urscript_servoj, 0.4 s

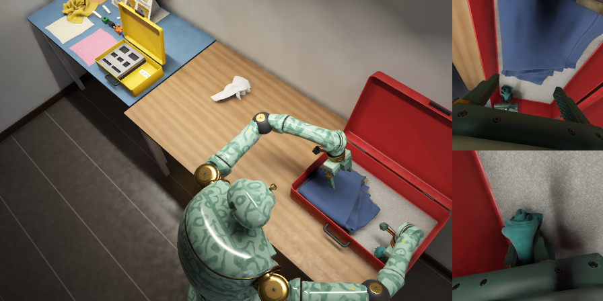R joints 110 36 -111 64 -110 107 -114, 604 -318 29, -22 -6 -97, 94 25 -23, 17. L joints 118 20 -86 80 133 -93 14, 592 10 212, 9 -37 -93, 97 25 0, 99. Torso joints 191. Base. Camera -18 -389 1533, 17 49 -86, 88 -47 -9
servoj([1.9210, 0.6226, -1.9345, 1.1136, -1.9273, 1.8749, -1.9822]) # right
rq_move(215) # right
servoj([2.0525, 0.3492, -1.5064, 1.4015, 2.3279, -1.6266, 0.2428]) # left
rq_move(27) # left
set_torso([0.191])
set_base([0.000, 0.000, 0.0000])

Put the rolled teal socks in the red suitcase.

servoj([1.9197, 0.6209, -1.9336, 1.1105, -1.9268, 1.8736, -1.9786]) # right
rq_move(178) # right
servoj([2.0529, 0.3488, -1.5064, 1.4007, 2.3285, -1.6273, 0.2428]) # left
set_base([0.000, 0.000, -0.0002])
